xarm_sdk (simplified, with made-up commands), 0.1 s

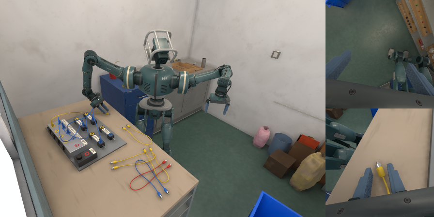R 182 -386 32, 20 72 -67, 97 -25 2, 30. L 381 412 242, 0 0 -100, 0 -100 0, 110. Base. Camera 1342 61 817, -85 1 -52, -4 100 8
right.set_servo_cartesian([182.3, -386.3, 31.8, 178.5, -48.1, 76.6])
right.set_gripper_position(231)
left.set_servo_cartesian([380.7, 412.2, 242.3, -180.0, 0.0, 0.1])
left.set_gripper_position(850)
base.move(0.0, 0.0, 0.0)

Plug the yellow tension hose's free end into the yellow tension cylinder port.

right.set_servo_cartesian([184.7, -377.4, 18.8, 178.4, -48.0, 77.0])
left.set_servo_cartesian([380.7, 412.2, 242.4, -180.0, 0.0, 0.1])
